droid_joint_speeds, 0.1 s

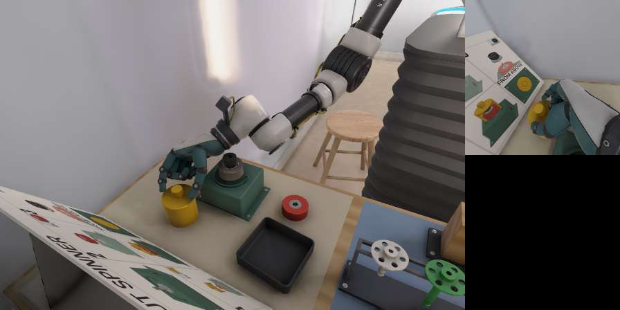R joints 21 14 64 -22 -27 107, 639 -395 76, 77 27 -57, 33 -94 0, 34, tips 15 13 124, 15 81 125, 6 44 74, -10 40 66, -22 40 57. Torso joints 398. Base. Camera 861 -9 486, -57 -55 -61, -65 76 -8

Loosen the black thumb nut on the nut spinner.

[-0.04, 0.03, 0.48, 0.29, -0.49, -0.30, 0.64, 0.000, 0.000, 0.000, 0.000, 0.000, 0.000, 0.000, 0.000, 0.000, 0.000, 0.000, 0.000, 0.001, 0.001, 0.011, 0.000, 0.000, 0.000, 0.00]
